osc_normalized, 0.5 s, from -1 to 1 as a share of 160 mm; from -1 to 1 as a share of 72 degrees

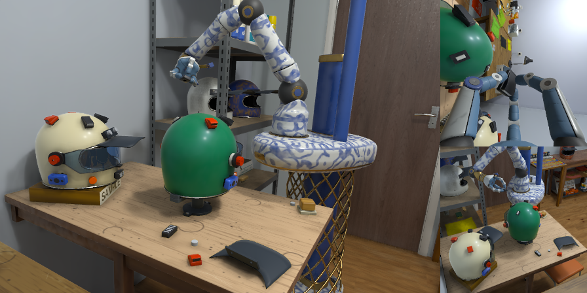R 471 -89 442, 39 89 -24, 65 -8 76, 22, tips 0 -22 147, 10 6 143, -20 12 147. Base. Camera 908 915 429, -49 -84 -21, -87 49 5

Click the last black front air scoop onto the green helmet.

[-0.075, -0.001, -0.107, 0.106, 0.070, -0.037, 0.90, 0.000, -0.006, 0.000, 0.000, 0.000, 0.000, 0.000, 0.000, 0.000, 0.000, 0.000, 0.000]
